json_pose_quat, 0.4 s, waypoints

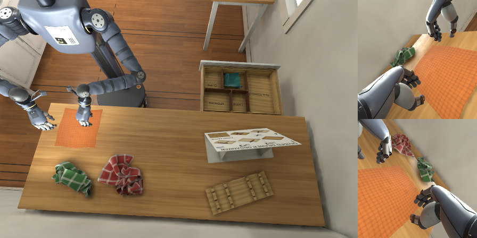R 539 -138 239, 0 2 -100, 93 37 1, 28, tips 14 25 125, 21 68 126, 4 68 126, -12 68 121, -27 70 110. L 519 71 236, 2 0 -100, -89 46 -2, 28, tips 15 -25 124, 21 -68 125, 4 -69 125, -13 -69 122, -28 -70 109. Base. Camera 839 608 1202, -30 2 -95, 2 100 1
{"right": {"position": [0.539, -0.138, 0.239], "rotation": [0.003, -0.562, -0.827, -0.008], "gripper": 0.028, "thumb": [0.014, 0.025, 0.125], "index": [0.021, 0.068, 0.126], "middle": [0.004, 0.068, 0.126], "ring": [-0.012, 0.068, 0.121], "little": [-0.027, 0.070, 0.110]}, "left": {"position": [0.519, 0.071, 0.236], "rotation": [0.010, -0.519, 0.855, -0.006], "gripper": 0.028, "thumb": [0.015, -0.025, 0.124], "index": [0.021, -0.068, 0.125], "middle": [0.004, -0.069, 0.125], "ring": [-0.013, -0.069, 0.122], "little": [-0.028, -0.070, 0.109]}, "base": [0.000, 0.000, 0.000]}

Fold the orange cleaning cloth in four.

{"right": {"position": [0.537, -0.153, 0.227], "rotation": [-0.005, -0.697, -0.717, -0.008], "thumb": [0.015, 0.025, 0.125], "index": [0.021, 0.068, 0.125], "little": [-0.027, 0.071, 0.110]}, "left": {"position": [0.541, 0.072, 0.224], "rotation": [0.005, -0.644, 0.765, -0.005], "little": [-0.028, -0.071, 0.109]}}
